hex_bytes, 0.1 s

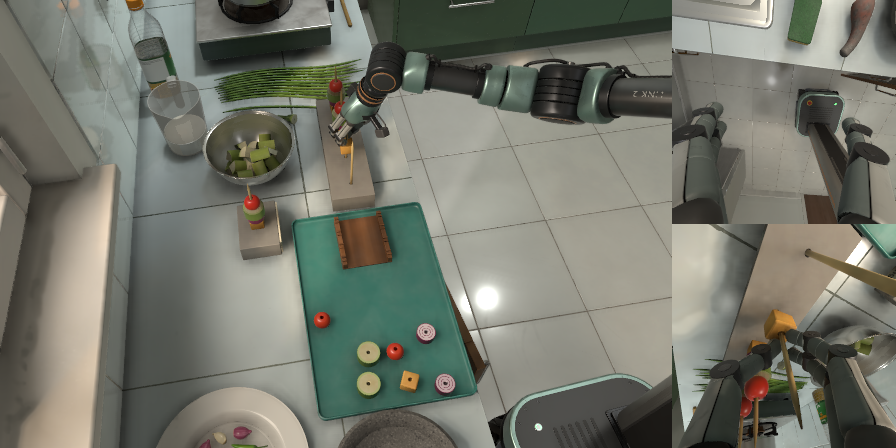R -6 900 856, -34 93 17, -76 -16 -63, 3, tips 0 -10 145, 12 10 146, -12 10 146. L 362 736 -131, 0 100 0, -23 0 97, 126, tips 0 75 145, 12 -74 147, -12 -74 147. Base. Camera 1014, -2 82 57, 100 3 0

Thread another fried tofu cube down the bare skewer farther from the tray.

8187F38547F98027F2F4A800800800800800800800800800800800800800800800000800800800800800800800800800800800800
